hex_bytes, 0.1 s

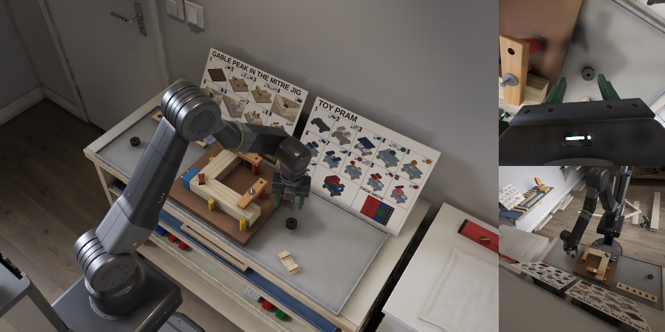R 123 1126 823, 0 100 0, 99 0 -15, 61. Base. Camera 1226, 0 75 66, 100 0 0

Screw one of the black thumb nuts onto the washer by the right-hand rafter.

7CA8318847FB8057CA72C800800800
